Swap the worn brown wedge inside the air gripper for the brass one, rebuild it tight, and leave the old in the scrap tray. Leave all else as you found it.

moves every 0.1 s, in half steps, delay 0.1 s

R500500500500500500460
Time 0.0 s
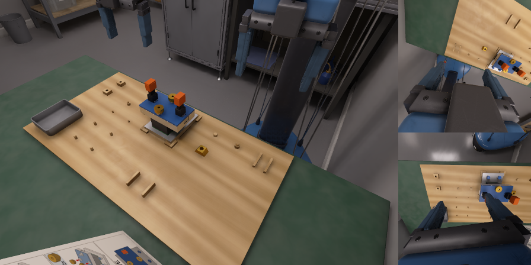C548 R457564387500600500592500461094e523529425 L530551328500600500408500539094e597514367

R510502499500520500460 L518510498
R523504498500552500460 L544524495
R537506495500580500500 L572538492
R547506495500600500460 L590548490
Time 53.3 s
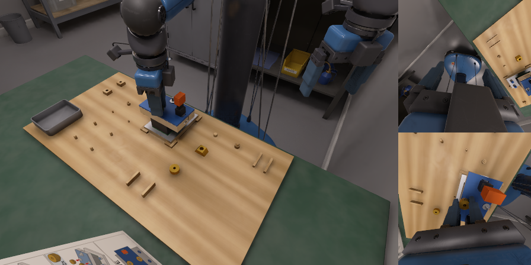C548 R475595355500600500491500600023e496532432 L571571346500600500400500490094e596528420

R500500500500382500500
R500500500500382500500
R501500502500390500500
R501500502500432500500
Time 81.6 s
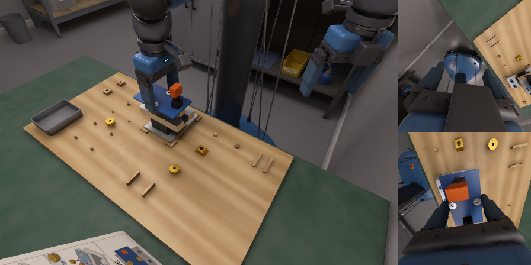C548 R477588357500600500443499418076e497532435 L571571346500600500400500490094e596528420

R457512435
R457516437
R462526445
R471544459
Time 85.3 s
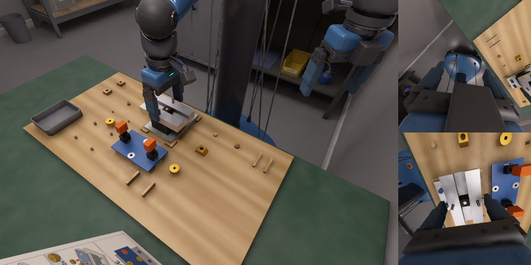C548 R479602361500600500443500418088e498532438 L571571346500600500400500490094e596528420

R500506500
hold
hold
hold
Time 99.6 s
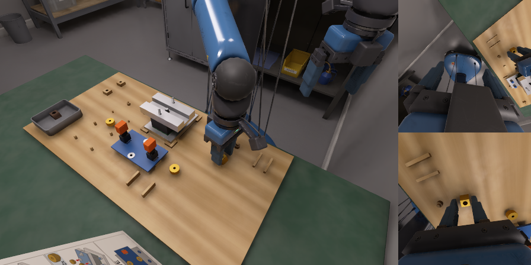C548 R516614332500600500430500428033e503527406 L571571346500600500400500490094e596528420

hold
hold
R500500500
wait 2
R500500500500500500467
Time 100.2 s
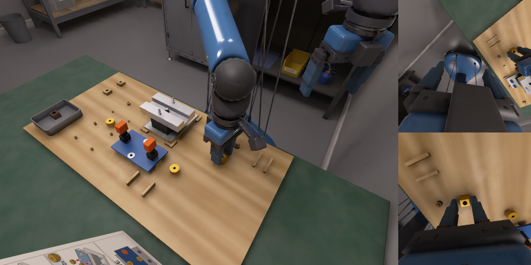C548 R516614332500600500430500428033e503527406 L571571346500600500400500490094e596528420

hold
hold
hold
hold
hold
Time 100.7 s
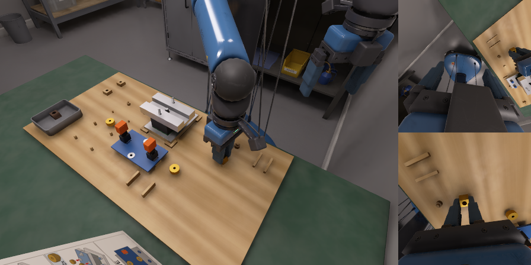C548 R516614332500600500430500428020e503527406 L571571346500600500400500490094e596528420

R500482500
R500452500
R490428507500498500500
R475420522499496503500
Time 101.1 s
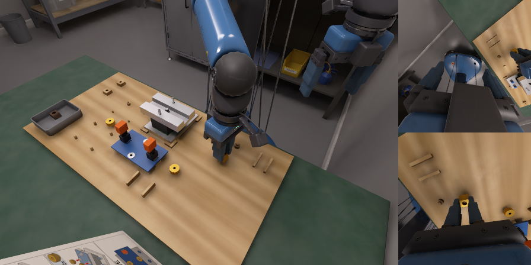C548 R516609332500600499430500428020e502528408 L571571346500600500400500490094e596528420

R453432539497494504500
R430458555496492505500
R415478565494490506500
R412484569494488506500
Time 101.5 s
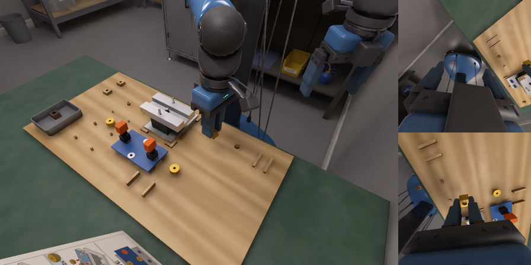C548 R504594342498600496434496425020e498532426 L571571346500600500400500490094e596528420

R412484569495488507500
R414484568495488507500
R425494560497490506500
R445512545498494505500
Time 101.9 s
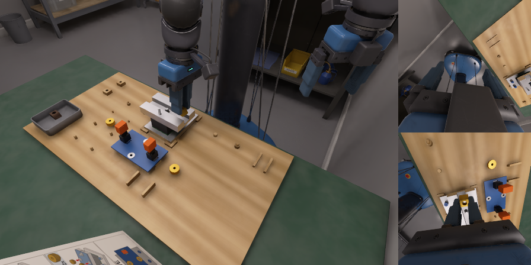C548 R487591355495600491441490420020e497532439 L570571346500600500400500490094e596528420

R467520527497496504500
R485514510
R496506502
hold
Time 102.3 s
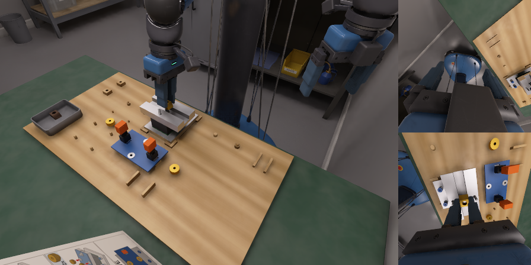C548 R479594361493599489444487418020e499532445 L571571346500600500400500490094e596528420

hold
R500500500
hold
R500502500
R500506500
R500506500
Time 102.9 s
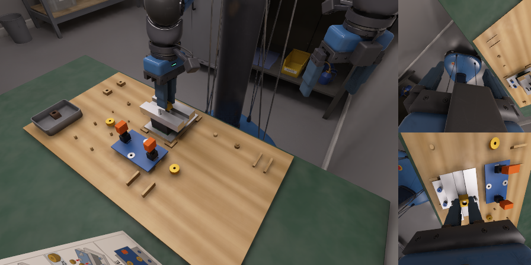C548 R479595361493599490444488418020e499532445 L571571346500600500400500490094e596528420

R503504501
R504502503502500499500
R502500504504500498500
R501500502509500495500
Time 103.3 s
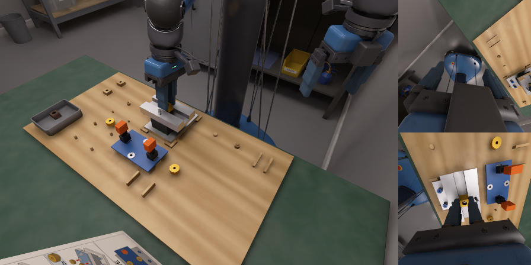C548 R480596361494599490444489418020e499532445 L571571346500600500400500490094e596528420

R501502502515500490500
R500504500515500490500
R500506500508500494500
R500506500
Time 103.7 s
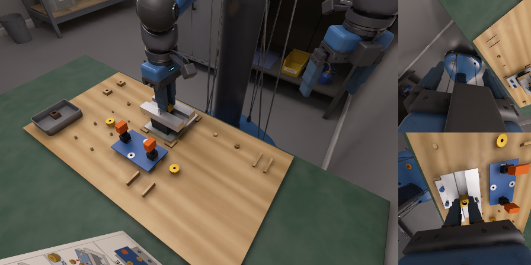C548 R479596361500600500444499417020e498532439 L570571346500600500400500490094e596528420

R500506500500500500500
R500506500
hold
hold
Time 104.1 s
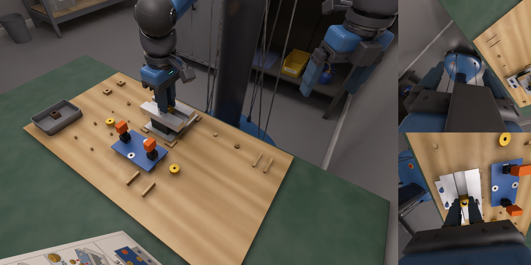C548 R480598361500600500444500417020e498532439 L571571346500600500400500490094e596528420

R500500500500500500515
R500500500500500500504
hold
hold
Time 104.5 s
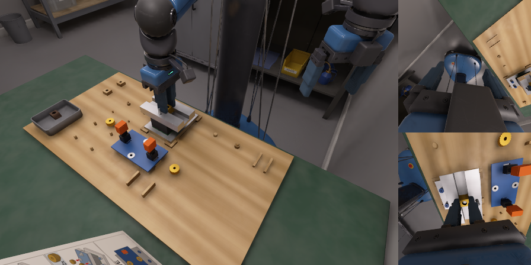C548 R479598361500600500444500417031e498532438 L571571346500600500400500490094e596528420

hold
hold
R500496500
R500474500
R495452496
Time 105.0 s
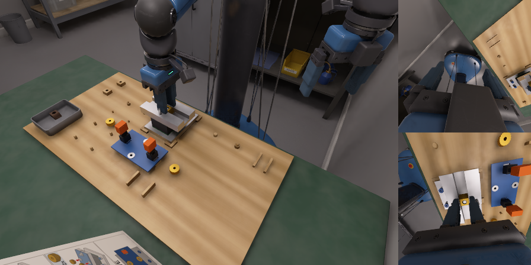C548 R479597361500600500444500417024e498532439 L571571346500600500400500490094e596528420

R482454475
R468472451
R457500435
R450526427
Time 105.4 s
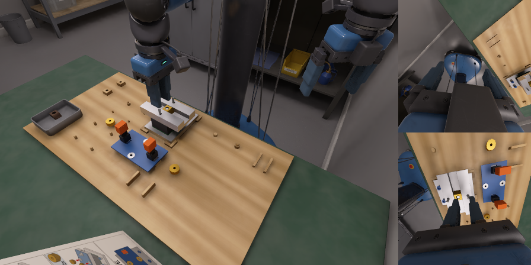C548 R475589354500600500444500417024e495532429 L571571346500600500400500490094e596528420

R448540423
R452542430
R467544454
R484544479
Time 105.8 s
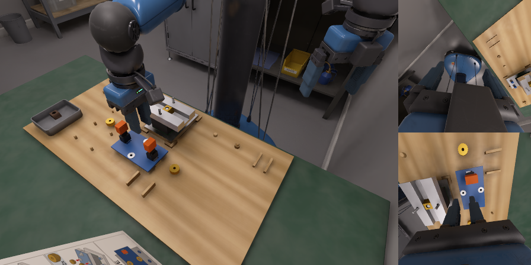C548 R465597340500600501444501417024e490529415 L570571346500600500400500490094e596528420

R496530493
R499512498
hold
hold
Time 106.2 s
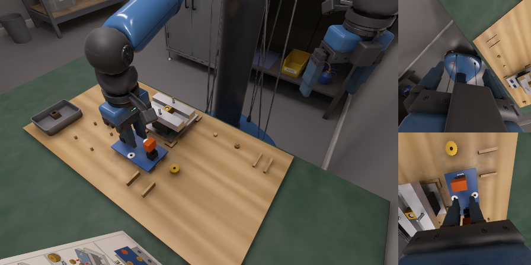C548 R463603337500600500444500417024e488528410 L571571346500600500400500490094e596528420

hold
R500500500500500500540
R500500500500500500540
R500500500500500500540
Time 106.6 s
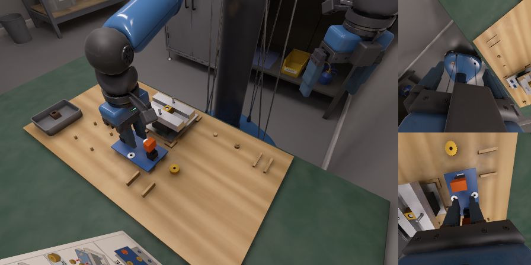C548 R463604337500600500444500417024e488528410 L571571346500600500400500490094e596528420

R501500502500500500540
R501500502500500500540
R500498500500500500540
R500498500500500500534
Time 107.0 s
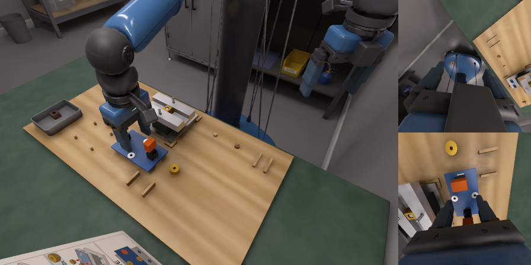C548 R463604337500600500444500417069e488528410 L571571346500600500400500490094e596528420

hold
hold
R500500500
R500510500
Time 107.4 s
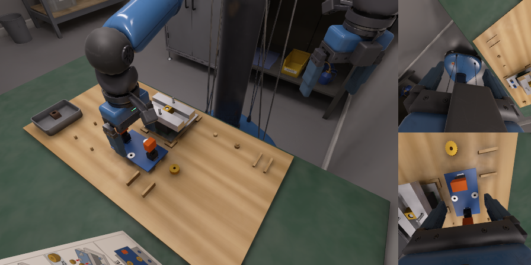C548 R463604337500600500444500417088e488528410 L571571346500600500400500490094e596528420

R500526500
R500536500
R500536500
R500528500
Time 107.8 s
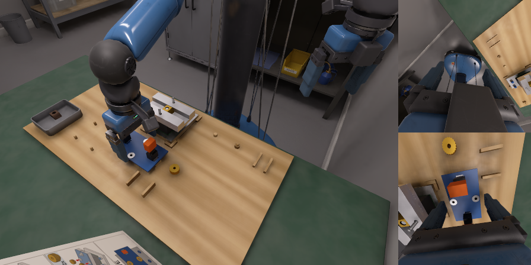C548 R463611337500600500444500417088e488527408 L571571346500600500400500490094e596528420

R500514500
R500504500
hold
hold
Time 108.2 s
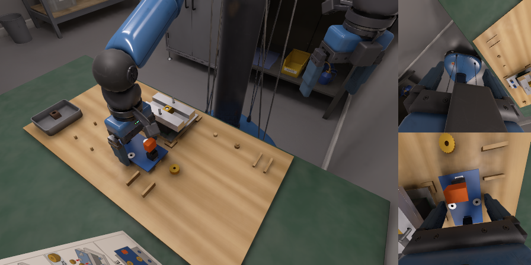C548 R463613337500600500444500417088e487527408 L571571346500600500400500490094e596528420

R500498500500500500460
R500500500500500500460
R500500500500500500460
hold
R500498500500500500460
R500498500500500500490
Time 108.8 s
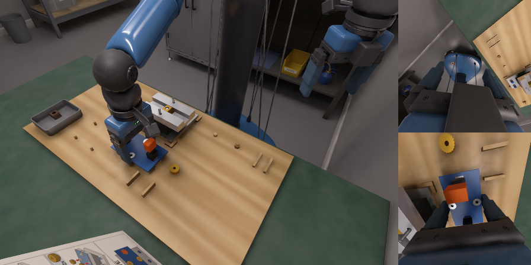C548 R463613337500600500444500417076e487527408 L571571346500600500400500490094e596528420

R501498502500500500490
R502498504500500500490
R503494505
R502478504
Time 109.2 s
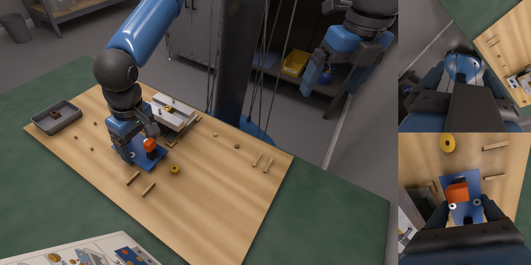C548 R463612337500600500444500417076e488527408 L571571346500600500400500490094e596528420

R501462502
R501438502
R505418504
R516420521502500499500
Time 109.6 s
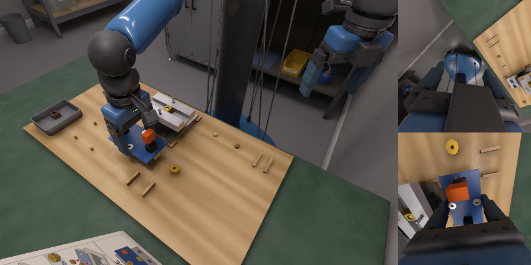C548 R463602337500600500444500417076e489528411 L570571346500600500400500490094e596528420

R529434541505500497500
R540456558506500494500
R547474568508500494500
R550484573511500494500
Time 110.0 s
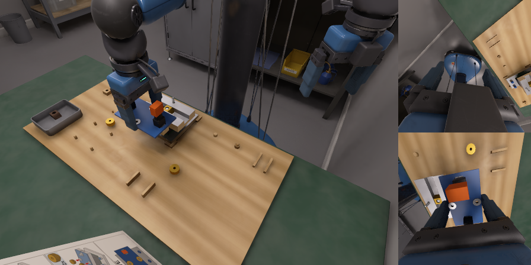C548 R471590349503600504444506418076e493531423 L571571346500600500400500490094e596528420

R547486568511500494500
R535498549506500494500
R520508530503500496500
R510508515
